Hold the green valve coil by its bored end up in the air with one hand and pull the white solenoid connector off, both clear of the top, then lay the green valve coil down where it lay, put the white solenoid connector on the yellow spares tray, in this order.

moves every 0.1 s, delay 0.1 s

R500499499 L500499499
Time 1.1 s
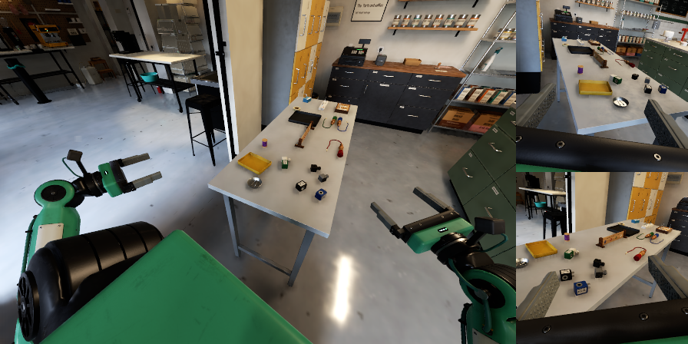C542 R592591324480507598594474521110e599650203 L418590358575507565565503424110e391637246

L502499501503500503500
R499499501 L506499504508501507500
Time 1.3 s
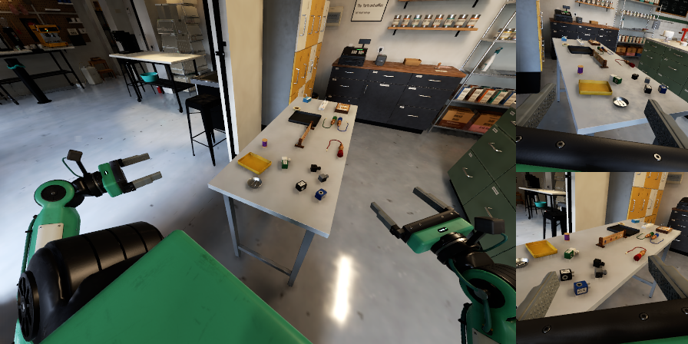C542 R592591324480507598594474521110e600650203 L418590358575507565565503424110e391637246

R499499502501499499500 L514499509517502514500
R498499504501498499500 L522500514526502522500
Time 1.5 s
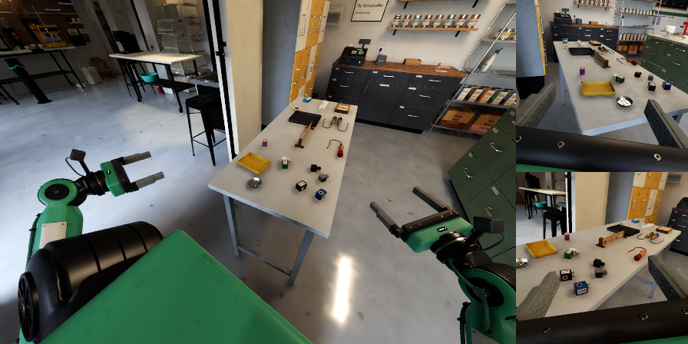C542 R591591325480507598594474521110e599650203 L420590359575507565564513424110e392638247

R498499504501497498500 L529501518534503529500
R497499503501496497500 L535503519538504534500
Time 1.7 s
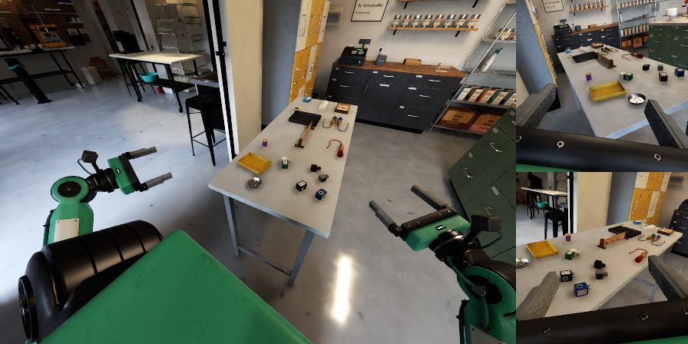C542 R591591326479507597594473522110e600650204 L425590363575507565558540429110e394640252

R497499503501495496500 L538504519540504536500
R496498503502494496494 L540504518541503536494
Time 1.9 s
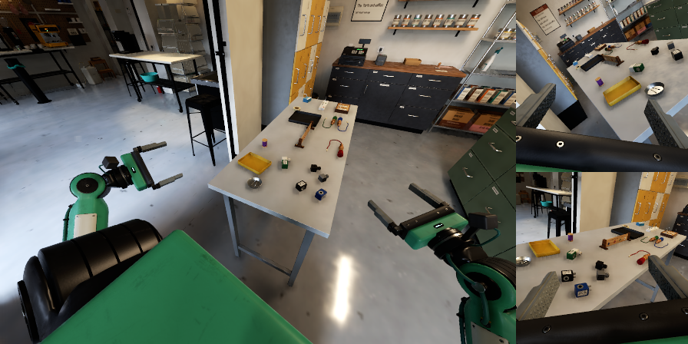C542 R590591327476507597592470525110e602649204 L433591367576507565542571443110e397644258

R496498504502493496500 L540505517540503536500
R496499504502493495496 L540506517539502537495
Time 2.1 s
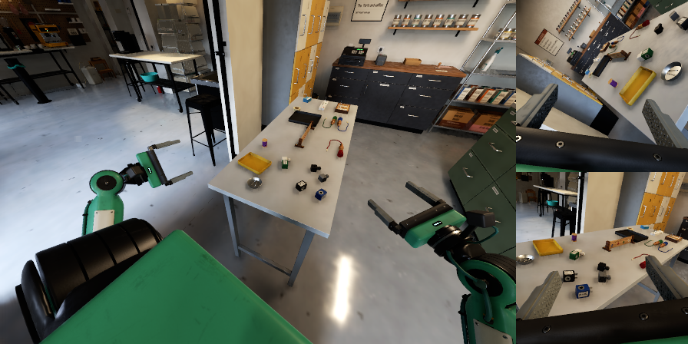C542 R590591328472506596590467529104e604647204 L441592371575507566520593468104e401647263

R497499504502493495500 L540508516537502538500
R497499503502493495496 L540509515534501540496
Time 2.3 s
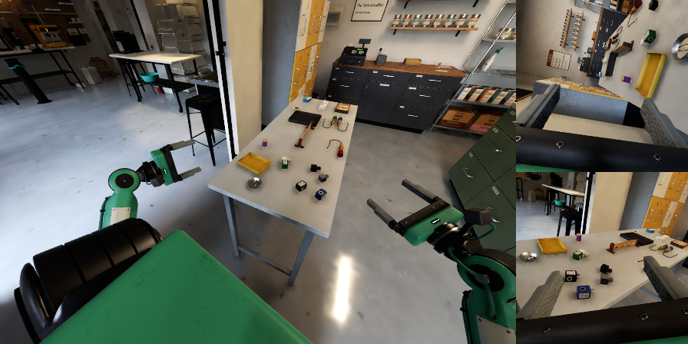C542 R589591329467506594587464533100e607646205 L450594375574509567493600495100e404648267

R496498503502493495500 L539509515532500541500
R496499504502493495496 L539510515531500542496
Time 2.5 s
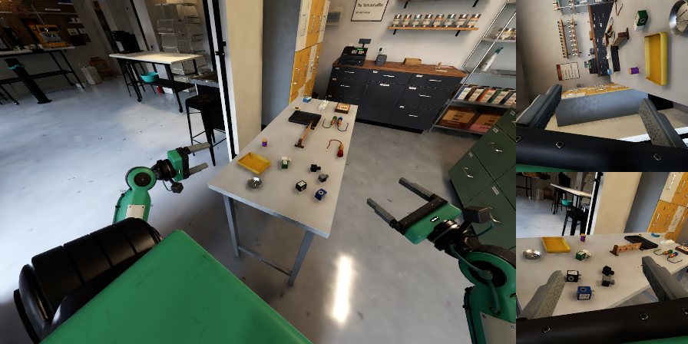C542 R588591330463506593584460537096e610644205 L458596378571513569465592518096e404649270

R496499504502493496500 L539511515529501542500
R496499504502493496496 L539510514528503543496e489489534
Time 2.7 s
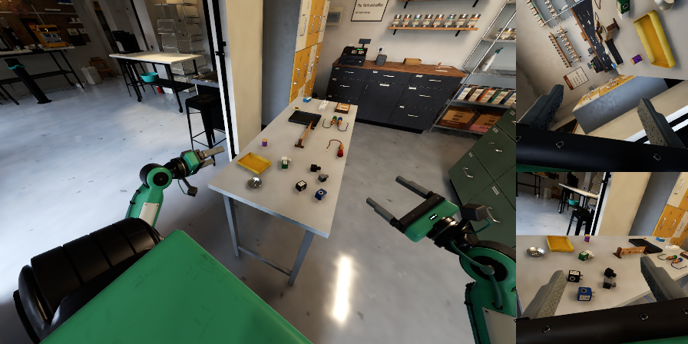C542 R587591331458506591581457540092e612642206 L466598382567518572440571537092e402647275

R496499504502493495500 L539511514526505544500
R497499504502493495496 L539511514525506545495
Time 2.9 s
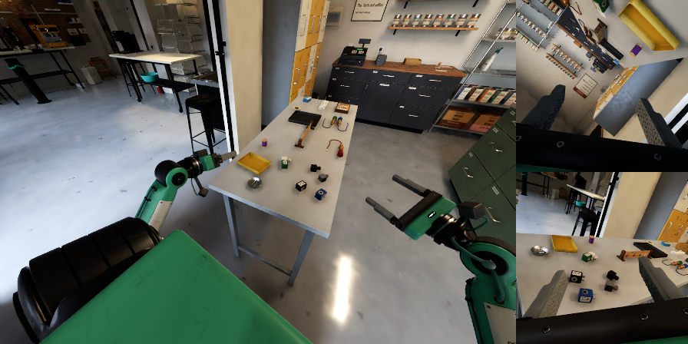C542 R586591332454506589577454544088e614641207 L475600385562523575424541551088e400645281

R496499503501493495500 L539512514524507546500
R496499503501493495495 L538512513522508546496
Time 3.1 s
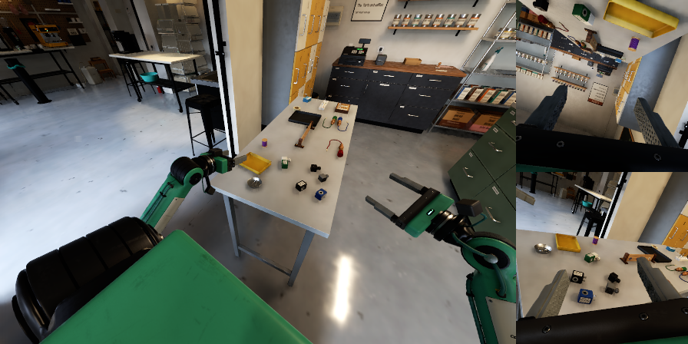C542 R586591333450507586573451547084e615639209 L483603388557529577419505558083e397641291

R496499504502493495500 L538513513520510546500e496466563
R497499504502493496496 L539513513518512547496e504463566
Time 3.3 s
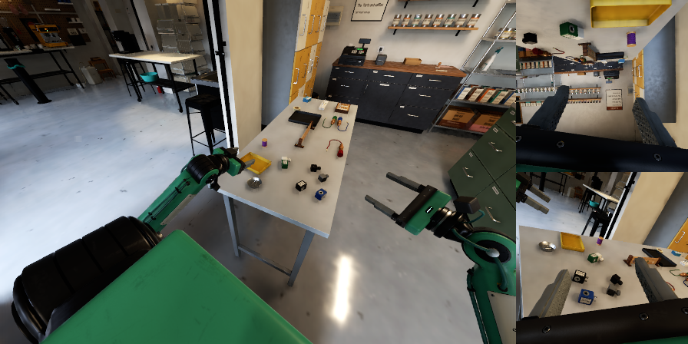C542 R585591334446509584569448550079e617638210 L491605391551534579427469561079e395635302

R497499503502493496500 L538514513517513547500e514464564
R497498503502493495496 L537514512515514547496e524469559
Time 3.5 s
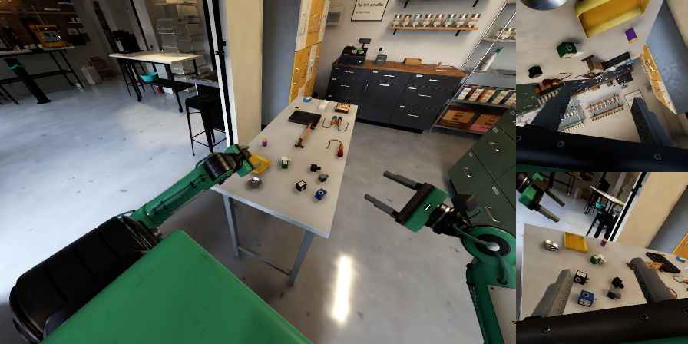C542 R584591335442509581565445553075e617637212 L499609394546540579448439560075e396628316

R496499503502494495500 L537515512513516547500e534476553
R497499503502494495496 L537514513511517547496e541481547
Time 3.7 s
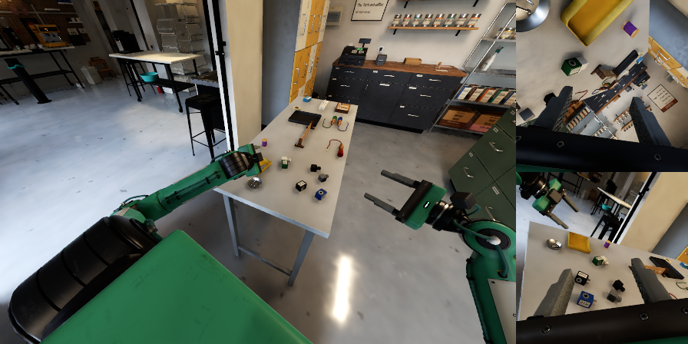C542 R584591336438510578560442555071e618636214 L507612396539546580478420556071e400622328

R497499503502494496500 L537516513508519547500e546485540
R497499503502494496500 L536517513506520547500
